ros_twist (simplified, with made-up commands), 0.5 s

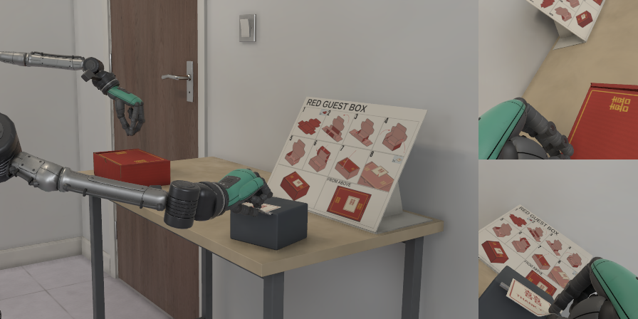R 637 -422 836, 64 39 -67, 57 34 75, 0, tips 15 41 124, 16 54 126, 6 44 74, -10 40 65, -21 39 59. L 534 333 889, 4 -7 -100, -88 47 -7, 0, tips 15 -41 124, 24 -50 126, 6 -50 125, -10 -41 62, -22 -40 56. Base. Camera 215 -1512 1146, 33 93 -18, 94 -34 1

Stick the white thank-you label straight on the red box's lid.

right_twist: {linear: {x: 0.016, y: 0.014, z: 0.023}, angular: {x: -0.23, y: 0.38, z: 0.00}}
right_gripper: {position: 0.001}
right_thumb: {thumb_x: 0.001, thumb_y: 0.015, thumb_z: -0.007}
right_index: {index_x: 0.002, index_y: -0.014, index_z: -0.008}
right_middle: {middle_x: 0.000, middle_y: 0.000, middle_z: -0.008}
right_ring: {ring_x: 0.000, ring_y: 0.000, ring_z: -0.008}
right_little: {little_x: 0.001, little_y: 0.000, little_z: -0.007}
left_twist: {linear: {x: 0.000, y: 0.000, z: 0.000}, angular: {x: 0.00, y: 0.00, z: 0.00}}
left_gripper: {position: 0.000}
left_thumb: {thumb_x: 0.000, thumb_y: 0.000, thumb_z: 0.000}
left_index: {index_x: 0.000, index_y: 0.000, index_z: 0.000}
left_middle: {middle_x: 0.000, middle_y: 0.000, middle_z: 0.000}
left_ring: {ring_x: 0.000, ring_y: 0.000, ring_z: 0.000}
left_little: {little_x: 0.000, little_y: 0.000, little_z: 0.000}
cmd_vel: {linear: {x: 0.000, y: 0.000}, angular: {z: 0.000}}
